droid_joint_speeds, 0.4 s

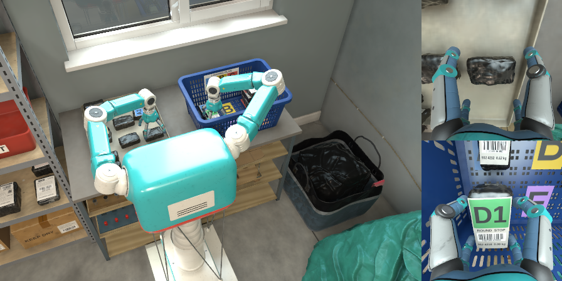R joints 104 81 -100 122 -79 72 13, 402 -308 115, 1 -1 -100, -72 -69 0, 95, tips 0 -56 124, 52 0 123, 0 52 123, -55 0 123. L joints 99 23 -88 75 -80 77 27, 494 8 68, 0 0 -100, 73 -68 0, 126, tips 0 73 123, 73 0 123, 0 -73 123, -73 0 123. Torso joints 336. Base. Camera -848 212 1447, 62 -25 -75, -37 -93 0

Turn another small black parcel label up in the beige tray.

[-0.03, -0.01, -0.01, 0.00, -0.03, -0.03, 0.01, 0.36, 0.000, 0.000, 0.000, 0.000, 0.000, 0.000, -0.002, 0.000, 0.000, 0.003, 0.000, -0.001, -0.10, -0.07, -0.06, -0.05, -0.08, -0.10, 0.00, 0.00, 0.000, 0.000, 0.000, 0.000, 0.000, 0.000, 0.000, 0.000, 0.000, 0.000, 0.000, 0.000, 0.000, 0.000, 0.000, 0.000]
